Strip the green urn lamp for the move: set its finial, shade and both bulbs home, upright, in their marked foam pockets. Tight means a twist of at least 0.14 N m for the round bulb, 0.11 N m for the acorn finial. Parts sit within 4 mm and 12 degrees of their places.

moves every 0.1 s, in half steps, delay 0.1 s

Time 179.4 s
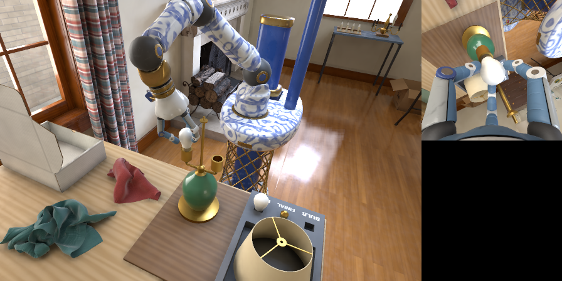C535 R492603400538593504592462512048t500469646i528517647m473516646e495530473

R502500510498616500500e547440569
R501498508500616500500t500499500m499501500e567436557
R503498506500618500500e585434542
R505500505500616500500t500499500
R505498503500608500500t500499500m499500500
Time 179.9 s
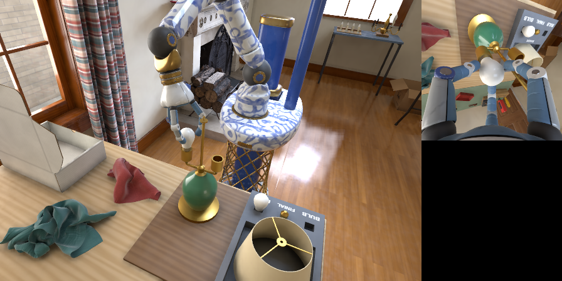C535 R492603401522593469553462424050t500467646i528517647m472517646e514513486

R502498502500568500500
R500498502500524500500
hold
R500500500500500500500
hold
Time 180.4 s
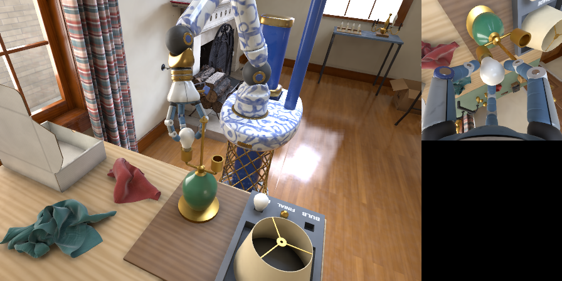C535 R492603401511593464527462411051t500467646i528517647m471517647e522509486

R500500500
Rt500502500i498498500m502499500
R500500500500498500500t500505500i496497500m504498500
Ri496497500
Rt500502500i499499500m501499500
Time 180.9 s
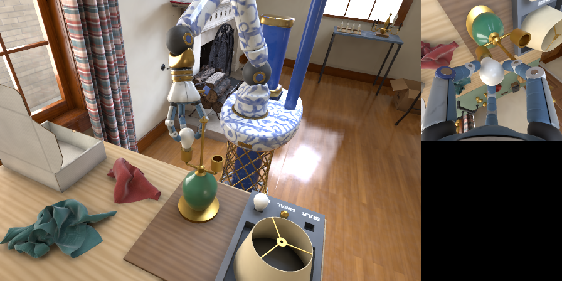C535 R492603401511593464528462412044t500470647i526515647m474515647e522509486

R500500500500490500500t500502499i496497498m503498499
R498500498500450500500t500506498i491495497m508495497
R495500497500408500500t500508497i489494496m511494496
R493500495500388498500i491494496m511495496
R495498493500384500500
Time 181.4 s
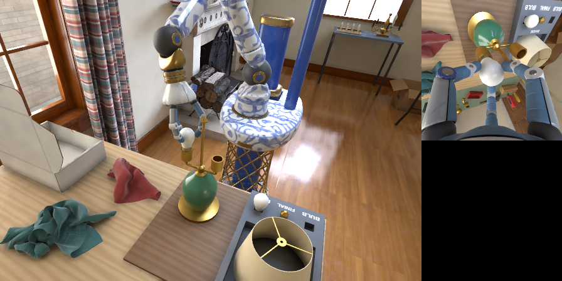C535 R492603401532592479577462449042t500471646i525514646m475514646e507517484

R497498492500384500500i491494496
R499498492500384500500i490494496
R501498492500384500500
R503498491500392500500
R501498494500432500500
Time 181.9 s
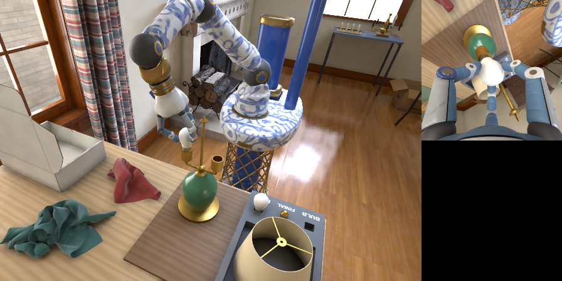C535 R492603400535593513586462533042t500471646i525514646m475514646e494533469

R501498496500474500500
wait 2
R500498498500502500500t500505498i492495497m507496497
Rt500502499i497498499m502499499
R500498498500504500500t500499500i501500500m499500500
R500498500500512500500t500499500i501501500m499500500
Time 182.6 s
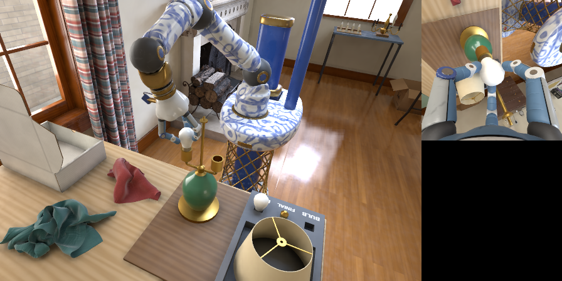C535 R492603400534593517582462543043t500471646i526515646m475515646e493534467

R500500502498550500500t500498500i501501500m498501500e502482534
R499500506498592502500t500498500i501501500
R500498510500612500500
R501498508500616500500
R501500506500616500500t500499500m499501500
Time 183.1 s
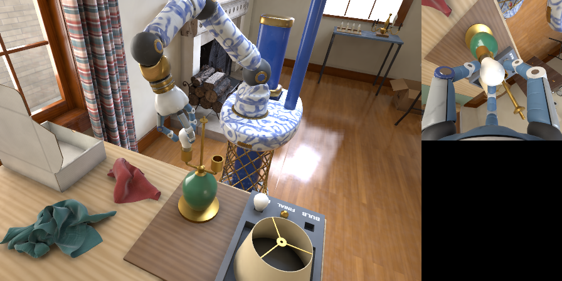C535 R492603400537593492591462481048t500468646i528516647m473516646e500523480

R503498508498616500500
R505498507498618500500t500499501i501501500
R505498503500608500500
R502500502500568500500m499500500
hold
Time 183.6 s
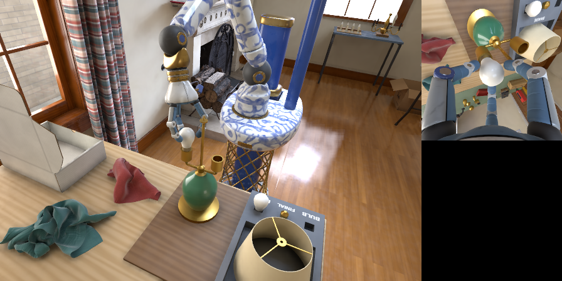C535 R492603401513593464531462413050t500467647i529517647m472517646e522509486

hold
hold
Rt500503500i497498500m502499500
Rt500506500i496497500m504498500
Ri496497500
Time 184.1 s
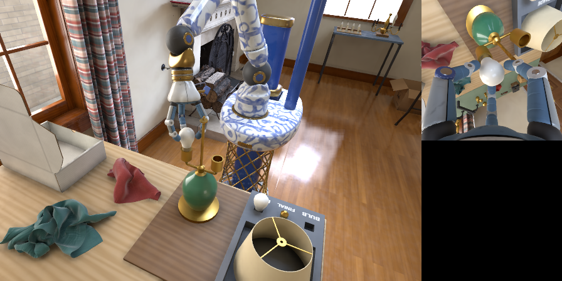C535 R492603401511593464527462412046t500470647i527516647m473516646e523509486

R500498500500492500500t500501500i496498500m504498501
R498496498500460500500t500503499i496498499m502499500
R495496497500426500500t500507497i493496497m507496497
R493496495500410500500t500511496i490494495m511494495e411546493
R495498495500406500500
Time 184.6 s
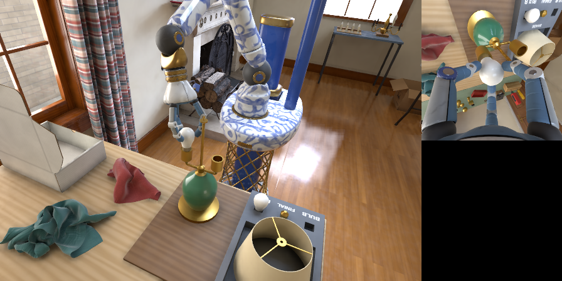C535 R492602401526593472564462433042t500471647i525514646m475514646e510515486

R495496495500406500500m509495496
R497498494500412500500i491494497
R499500496500446498500
hold
hold
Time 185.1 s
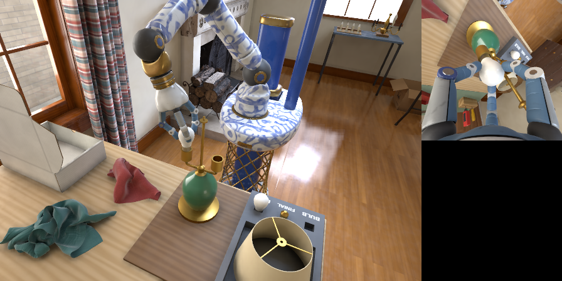C535 R491602400537592491590462480042t500471646i525514646m475515646e498525479

hold
R500492500
R500484500
R500480500
R500480500
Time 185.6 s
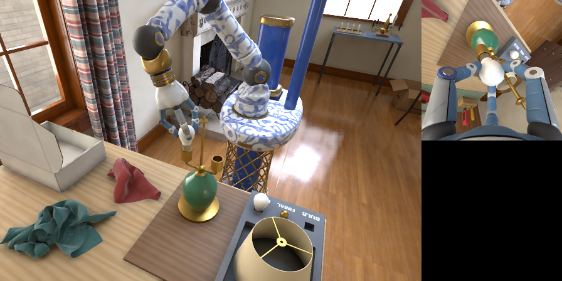C535 R491599400537592491590462480041t500471646i525514646m475515646e499524480

hold
hold
hold
R500490502500500502500m508493497
R503482508499502504500
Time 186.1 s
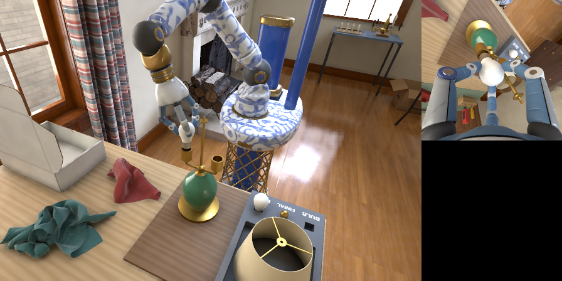C535 R491597401536593491590462480041t500471646i525514646m475514646e500524480

R511482527496506511500
R518486546493510519500
R537488562494514525500
R557492569495516529500
R574504552496516525500
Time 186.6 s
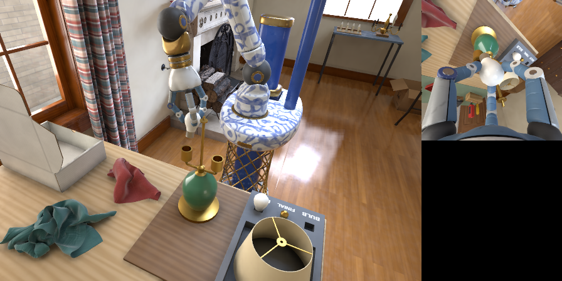C535 R498594413517597483593478472041t500471646i524514646m475514646e525508491

R582518530500516520500
R588528503501518516500
R595532483498518514500
R596534469496518511500
R591536462493518507500e581520490
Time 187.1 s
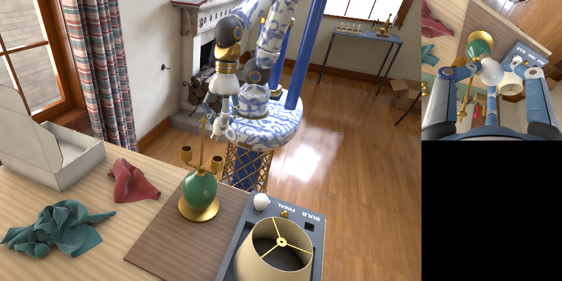C535 R522602413498598480590493456041t500471646i524514646m475514646e571506481

R587538454492518501500e561518487
R586538448489516498500i492493497e540516487
R586540446488516492500e526512485
R586538444488516488500e517510479
R584538445489514484500e510510474
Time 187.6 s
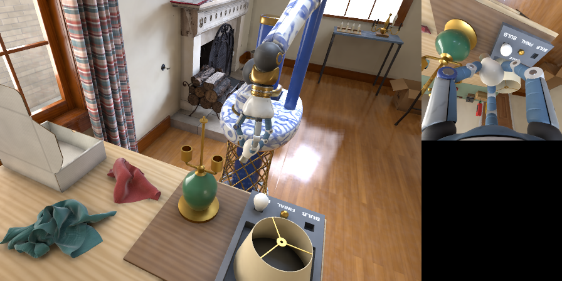C535 R544613400497596473581487443041t500471646i525514646m475514646e583511476

R581538443488514480500e507512468
R583538443490514477500
R585538442492514477500
R586538444494512477500
R584538447496512476500
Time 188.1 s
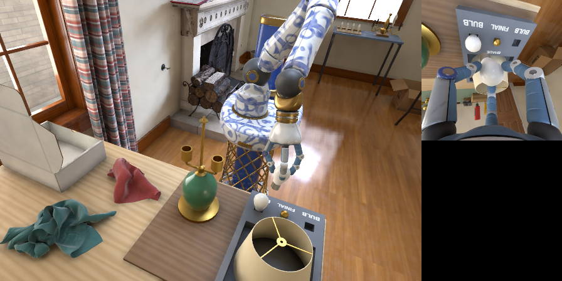C535 R569626385511593466567468433041t500471646i525514646m475514646e588517466

R584540449498512478500
R585542451500514480500
R582546457503514483500
R573550467505512485500
R551550477504508489500
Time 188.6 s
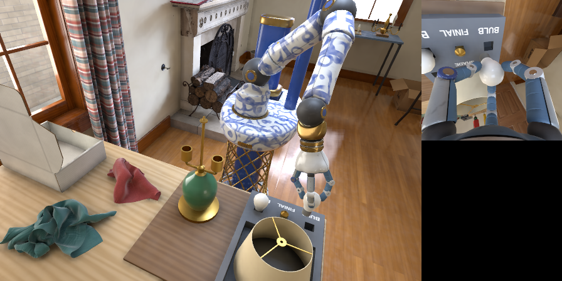C535 R587638375519593467553462424041t500471646i525514646m475514646e598529454

R526544487503504493500e524538475
R510526496e514522485
R504510499
hold
hold
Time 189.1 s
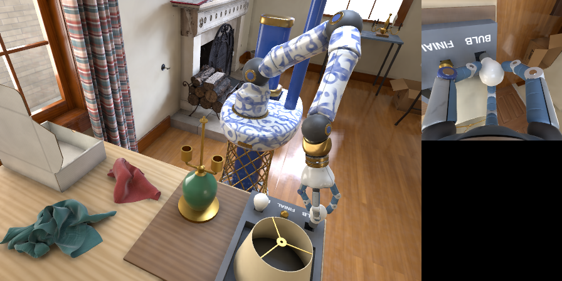C535 R590645373521593468551462423041t500471646i525514646m475514646e601534451

hold
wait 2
R496502499e506506501
R492504499e512512500
R490504500e512512498
R492504501e510510498
